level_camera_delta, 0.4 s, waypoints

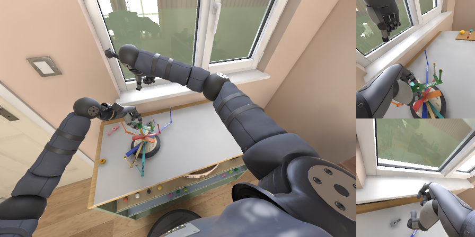R -181 329 551, -19 98 8, 31 -2 95, 21, tips 17 22 107, 17 73 107, 7 44 74, -10 41 66, -21 39 60. L -192 433 380, 33 94 -7, -25 2 -97, 12, tips 15 -28 125, 15 -64 126, 7 -45 63, -10 -43 56, -22 -42 51. Base. Head -26 46. Camera 624, 0 72 70, 100 0 0

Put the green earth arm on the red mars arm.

R500500500500500500501t500500500i500500500m500500500r500500500l500500500 L501508498500498500489t501491498i501510497m500500500r500500500l500500500 B500500500 E499500
